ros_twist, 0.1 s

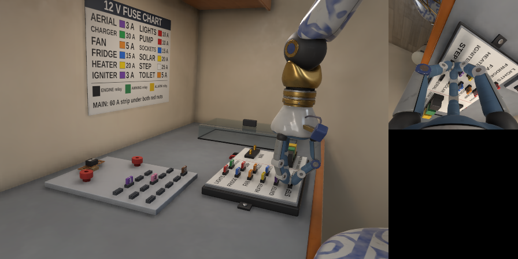R 337 -119 45, 0 0 -100, 97 26 0, 0, tips 0 -10 144, 4 5 144, -5 4 143. Base. Camera 145 435 254, 61 -76 -21, -77 -63 5

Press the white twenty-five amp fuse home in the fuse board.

twist: {linear: {x: 0.000, y: 0.000, z: 0.000}, angular: {x: 0.00, y: 0.00, z: 0.00}}
gripper: {position: 0.045}
thumb: {thumb_x: 0.000, thumb_y: 0.000, thumb_z: 0.000}
index: {index_x: 0.000, index_y: 0.000, index_z: 0.000}
middle: {middle_x: 0.000, middle_y: 0.000, middle_z: 0.000}
cmd_vel: {linear: {x: 0.000, y: 0.000}, angular: {z: 0.00}}
